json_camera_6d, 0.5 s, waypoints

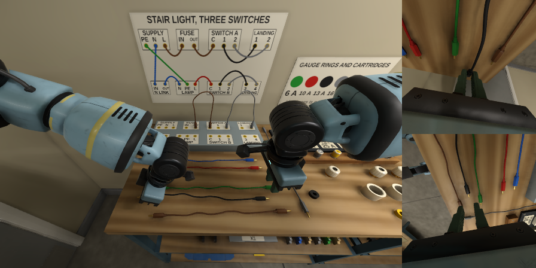R 201 138 385, 17 73 66, -2 -67 74, 23. L -169 186 423, -51 65 57, 1 66 -75, 12. Base. Head 0 42. Camera 465, 0 -74 -67
{"right": {"position": [0.201, 0.138, 0.385], "rotation": [-0.985, 0.139, 0.100, -0.019, -0.669, 0.743], "gripper": 0.023}, "left": {"position": [-0.169, 0.186, 0.423], "rotation": [0.860, 0.377, 0.343, 0.007, 0.664, -0.747], "gripper": 0.012}, "base": [0.000, 0.000, 0.000], "head": [0.001, 0.732]}

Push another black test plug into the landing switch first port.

{"right": {"position": [0.171, 0.144, 0.390], "rotation": [-0.865, 0.386, 0.320, -0.024, -0.668, 0.743], "gripper": 0.023}, "left": {"position": [-0.160, 0.176, 0.414], "rotation": [0.985, 0.117, 0.123, 0.014, 0.666, -0.745], "gripper": 0.000}, "base": [0.000, 0.000, 0.000], "head": [0.000, 0.732]}
